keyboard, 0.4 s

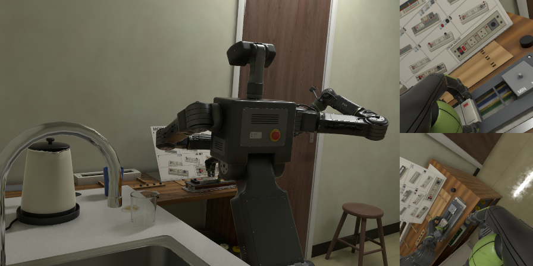R 433 185 1858, -93 29 -24, 10 80 59, 96, tips 15 -12 123, 21 106 124, 4 106 125, -13 107 122, -28 104 102. L 106 485 1891, 0 100 2, 54 1 -84, 38, tips 15 -20 124, 24 -73 125, 5 -73 124, -10 -43 56, -22 -41 51. Base. Camera 534, 1 14 99, 100 -6 0

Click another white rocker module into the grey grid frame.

R> f1 w2 L> a1 r17 w1 z11 thumb -3 38 10 index 1 -23 4 middle 0 -22 5
